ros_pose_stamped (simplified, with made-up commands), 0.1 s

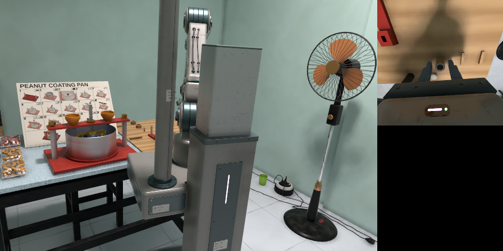R 420 -112 48, -1 -1 -100, 26 -97 0, 41. Base. Camera -785 361 489, 89 -36 -29, -35 -93 7
pose: {position: {x: 0.4199, y: -0.1116, z: 0.0483}, orientation: {x: 0.992, y: 0.129, z: -0.004, w: 0.002}}
gripper: {position: 0.0410}
base: {forward: 0.0000, left: 0.0000, turn_left: 0.000}

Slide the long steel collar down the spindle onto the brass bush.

pose: {position: {x: 0.4198, y: -0.1117, z: 0.0482}, orientation: {x: 0.992, y: 0.129, z: 0.000, w: 0.002}}
base: {forward: 0.0000, left: 0.0001, turn_left: 0.000}
